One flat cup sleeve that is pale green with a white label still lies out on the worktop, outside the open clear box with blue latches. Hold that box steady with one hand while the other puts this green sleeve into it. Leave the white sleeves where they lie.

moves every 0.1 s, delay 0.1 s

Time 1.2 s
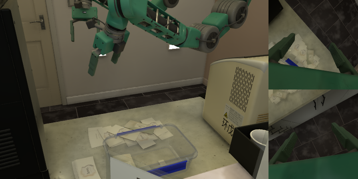C526 R445562504502590457401498490104e518544574 L473568435468588535560490579104e566548463

hold
R501501499500501500500 L501500503500498500500
R502503498499503500500 L501501507500495501500
R504506495498506501500 L504503514499490502500
R506509493497509501500 L507505521498485502500
R508511491497511501500 L510507526498482503500
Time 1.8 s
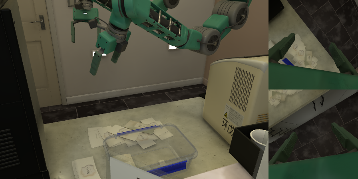C526 R446563502498589455400497497104e520547575 L475569439462588530550492586104e570554468

R508513491497511501500 L512508526498480503500
R508512489496511502500 L514509525498480503500
R508512490496512502500 L516510523498479503500
R508512490496512501500 L517511522498480503500
R508512490496512501500 L518512521499479503500
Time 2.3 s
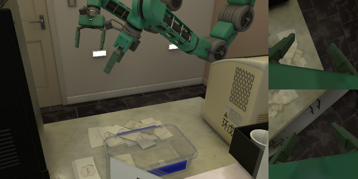C526 R451570497487586451402495519104e529555576 L483574452450586510516498599104e586566482

R508512490496512501500 L519512520499480503500
R508512491496512502500 L520514519498479503500
R508513491496512501500 L522514518498480503500
R508512491496512501460 L522514517498480504500
R508511490496512502460 L523514515498479504500
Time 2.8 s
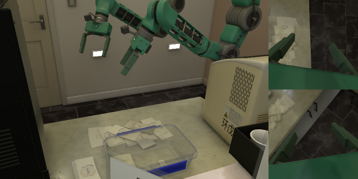C526 R454575493476583450407495537104e537561578 L492579460445583491485501599104e605572493

R508512491497511502460 L524515514498479503500
R508513491497511501500 L525515514498479503500
R507512491496512501460 L525516513498480503500
R508512491496512501460 L525516513498480503500
R508512492496512502460 L526516512498480503500
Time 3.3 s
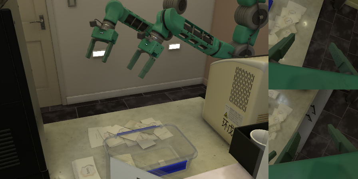C526 R458581488464580451416496555073e545565580 L504587467448580469452503588104e624572497

R507512492497512502500 L527516512498479503500
R508512491496512502500 L527516511498479504500
R508512491496512501500 L528516511499479504500
R508511492496511501500 L528516510499480503500
R507511493497511501500 L528516510498480503500
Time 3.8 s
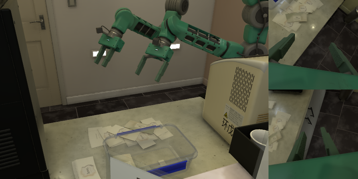C526 R462587484453576454429498570042e551568581 L517594473457576450425501566104e635571493

R507511493497511501500 L526515509498481503500
R506509494497509501500 L521512507499485502500
R504506496498506501500 L514509504499490501500
R502503498 L508505502500494500500
L503502501500498500500
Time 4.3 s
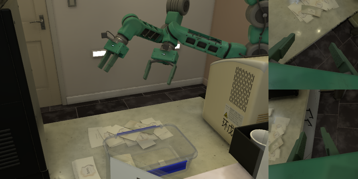C526 R464591482446573458439500579042e554569581 L526600476468573440412500547104e636570489

hold
hold
hold
B501499502
B505496508
B511491517
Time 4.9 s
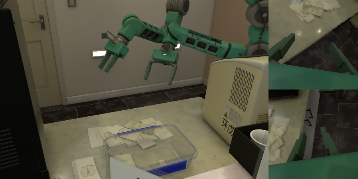C526 R464591481447573457437500578042e553569581 L526600475468573439411500546104e636570489

B518486526
B524482534
B529478542
B534475550
B539472556
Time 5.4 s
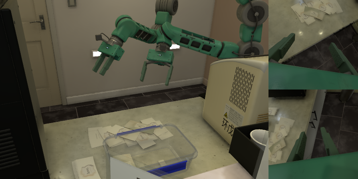C526 R458591468454573450427500568042e534569580 L521600471477573436406500533104e629570500

B544468563
B548465568
B552464574
B555462578
B557461581
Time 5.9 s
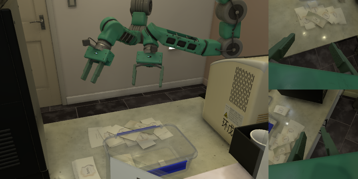C526 R453591442468573440412500547042e498569571 L512600462495573432400500507104e610570517

B559459584
B560459585
B561458587
B561458587
B560458586
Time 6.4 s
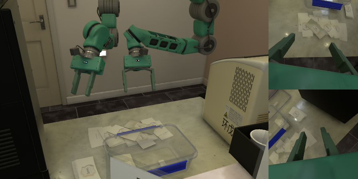C526 R455591412488573433402500517042e459569548 L506600449516573434403500476104e582570531

B559459584
B557460581
B554462577
B551465572
B547467567
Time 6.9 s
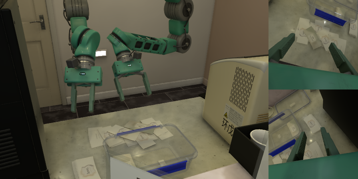C526 R464591388505573432400500492042e431569517 L504600436532573440412500452104e553570536

B543469562
B538473555
B533476547
B527480539
B522483532
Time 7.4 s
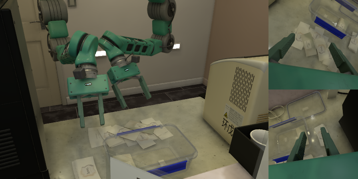C526 R475591372518573435404500473042e417569492 L505600427543573447423500436104e534570534

L500501501 B516487524
B510492516
B504497507
hold
hold
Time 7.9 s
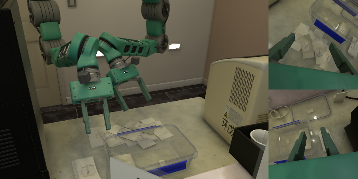C526 R479591368522573436405500468042e415569485 L505600425546573450426500433104e529570533

hold
hold
hold
R504506496 L506506499500496500464
R508513491 L511513497500492500500
R513523486500499500500 L518522495500487500500
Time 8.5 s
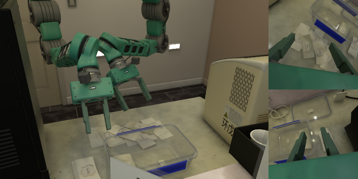C526 R480593367522573436405500468042e416568485 L507602425548573452429500429103e529570533

R516528483 L521528494500484500500
R515534484500499500500 L521534495500482500500
R513536487500499500500 L517536497500482500500
R508533492 L511532499500484500500
R505527496499499499500 L506526501500487500500
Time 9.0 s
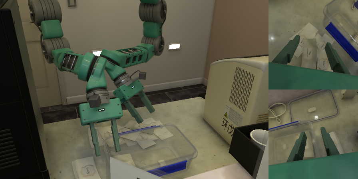C526 R486607360523574436406500466042e420565479 L515616423559573466450500414068e523573527

R502519498 L503519501500491500500
R501512499 L501512501500495500500
R501505499500499500500
R500502500 L500502500
L500501501
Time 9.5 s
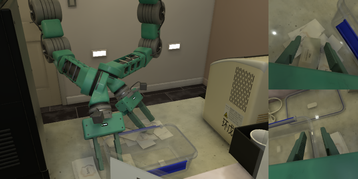C526 R487614359524573436406500465042e420565479 L517623423563573472460500408068e521574524

hold
hold
R500500500 L500501500
L500503500
L501504500
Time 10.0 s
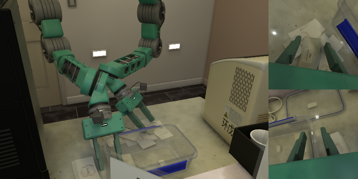C526 R487614360524573436406500465042e420565479 L517623423563573472459500409068e521573524

L501505500
L501505499
L500505499
L500505500
L500500500
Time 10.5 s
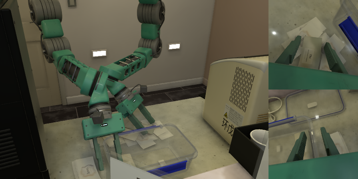C526 R487614360524573436406500465042e420565479 L517625423563573472460500409068e521574524

hold
hold
hold
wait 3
L500502501
R500500500500500500468 L500504501500500500486
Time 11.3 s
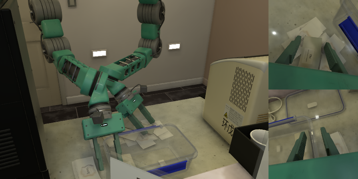C526 R487614360524573436406500465042e420565479 L517625423563573472460500409068e521574524

hold
hold
hold
hold
hold
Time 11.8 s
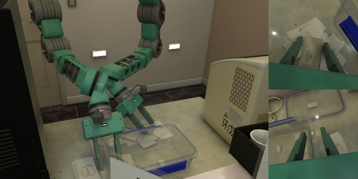C526 R487614360524573436406500465032e420565479 L517626423563573472459500409056e521574524

hold
hold
hold
hold
L500502500
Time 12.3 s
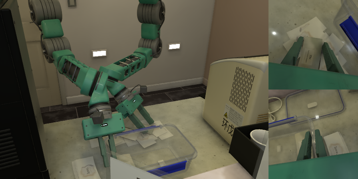C526 R487614359524573436406500465012e420565479 L517626423563573472459500409056e521574524

L500498500
L500492500500501501500
L500479498500506500500
L499468496500511500500
L499459494500516500500
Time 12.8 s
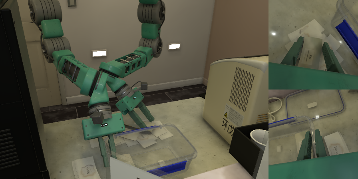C526 R487614360524573436406501466012e420565479 L517617422559573466451500413056e522573526

L499456492500519500500
L500461492500517500500
L500471493500513500500
L500484495500507500500
hold
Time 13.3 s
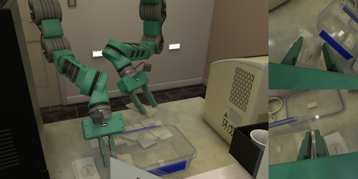C526 R487614360524573436406501466012e420565479 L517603419551573455433500425056e524571532

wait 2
L499500500
L500499499
L501494493501502500500
L504489485502505501500
L506484470503510502500
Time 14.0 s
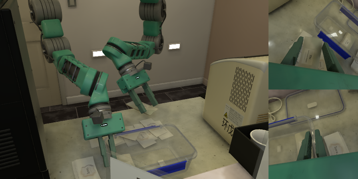C526 R487614360524573436406501466012e420565479 L517601417550574454432501427056e523571531

L510483457504514503500
L512486449505516504500
L513491446505516504500
L513497445505516504500
L513502445505516503500
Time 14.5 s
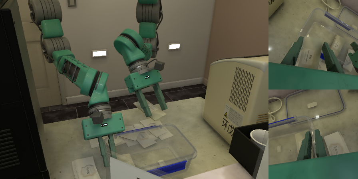C526 R487614360524573436406501466012e420565479 L523596393533580450415501447056e515573514

L513508446504516504500
L511516450504516504500
L508530465503511503500
L504541482
L501547495
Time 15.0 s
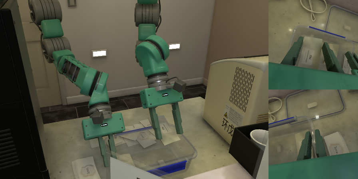C526 R487614359524573436406501465012e420565479 L528605373519585450406500465056e515572497

L499544500500501500500
L499538501
L499532501
L499526501
L499520500
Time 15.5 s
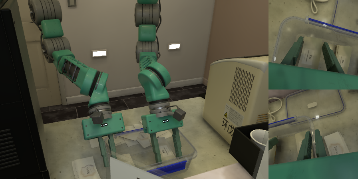C526 R487614360524573436406501466012e420565479 L528622373518585450406500466056e515573499

L500514500
L500509500
hold
hold
hold
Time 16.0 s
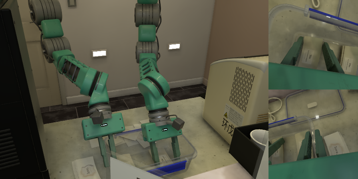C526 R487614360524573436406501466012e420565479 L528626372518584450406500466056e515573499

L500502501500500500509
hold
hold
hold
hold
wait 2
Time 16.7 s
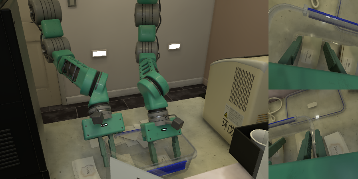C526 R487614359524573436406501465012e420565479 L527626372518584449406500466064e515573499

hold
L501501502
L501497502
L501488502
L500476500
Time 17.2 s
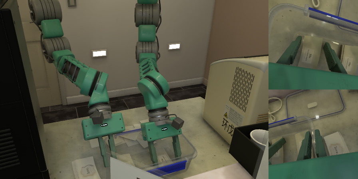C526 R487614360524573436406501466012e420565479 L527625373518585450406500466065e515573499

R500500500500499501540 L499465500
R500500500500499501540 L498460503
R500500501500500501540 L498457506499500500500
R500501501500500500540 L497457508498500499500
R500500500500500500540 L497457510496500498500
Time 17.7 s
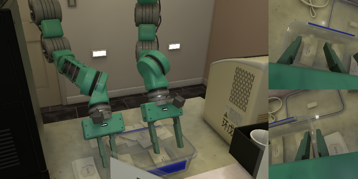C526 R487614360524573436406501465030e420565479 L526604375519583448406500466065e515572500

R500500500500500500534 L495458512494500498500
R500497500 L495461515494499498520
R500492501 L494467517494499498500
R499482502 L495475514495500498500
R498470505 L496484511
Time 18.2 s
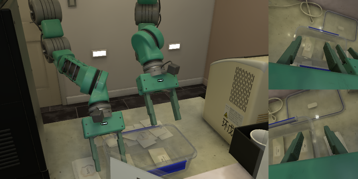C526 R487611360524573436406500465060e419565479 L524588382522577441406500465069e515573508

R496464510 L498491506499500499500
R495463514 L499496502
R495469515
R496478513
R497487508 L500500500
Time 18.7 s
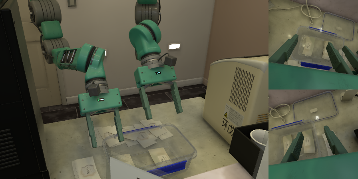C526 R485596366524573436406500465060e417567483 L524586383522577440406500465085e515573509

hold
hold
hold
hold
hold
